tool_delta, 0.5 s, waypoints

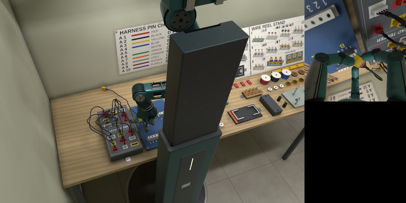R -36 1065 830, -24 92 32, -83 -36 43, 23, tips 0 -10 130, 22 13 137, -21 12 137. Base. Camera 1924, 1 75 67, 100 -2 0

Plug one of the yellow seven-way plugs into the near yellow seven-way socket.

R545457472502495536485t500502500i478487484m523487484 B500500500
